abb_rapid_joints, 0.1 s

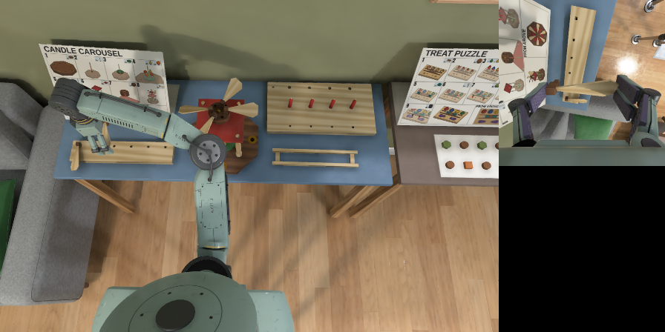R joints 4 112 -76 78 107 -106 -20, 657 349 248, 5 3 -100, -98 -17 -5, 106. Torso joints 572. Base. Camera 215 -109 1236, 33 1 -94, 2 -100 0
MoveAbsJ [3.7,112.1,-75.7,78.5,107.4,-105.5,-20.0], vmax, fine, tool0;
g_MoveTo 106.0;
Set_torso [571.5];
Set_base [0.0,0.0,0.0];

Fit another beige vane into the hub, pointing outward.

MoveAbsJ [12.2,113.4,-70.2,82.7,110.9,-109.6,-25.6], vmax, fine, tool0;
g_MoveTo 97.0;
Set_base [0.0,-0.1,0.0];
